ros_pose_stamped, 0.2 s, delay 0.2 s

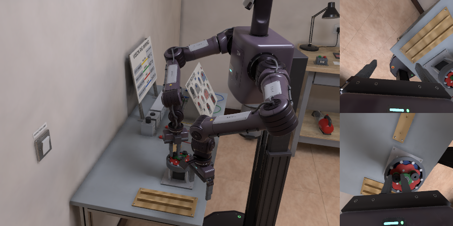R 386 32 136, 0 1 -100, -99 -13 0, 22. L 328 322 170, -1 -1 -100, 36 -93 0, 109. Base. Camera 608 1370 1069, -13 -87 -47, -99 13 3
right_pose: {position: {x: 0.3857, y: 0.0323, z: 0.1363}, orientation: {x: -0.753, y: 0.658, z: 0.002, w: 0.002}}
right_gripper: {position: 0.0217}
left_pose: {position: {x: 0.3280, y: 0.3220, z: 0.1701}, orientation: {x: 0.983, y: 0.182, z: -0.004, w: 0.003}}
left_gripper: {position: 0.1087}
base: {forward: 0.0000, left: 0.0000, turn_left: 0.000}

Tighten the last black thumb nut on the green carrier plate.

right_pose: {position: {x: 0.3850, y: 0.0308, z: 0.1355}, orientation: {x: -0.399, y: 0.917, z: 0.001, w: 0.001}}
right_gripper: {position: 0.0161}
left_pose: {position: {x: 0.3282, y: 0.3218, z: 0.1704}, orientation: {x: 0.983, y: 0.182, z: -0.004, w: 0.003}}
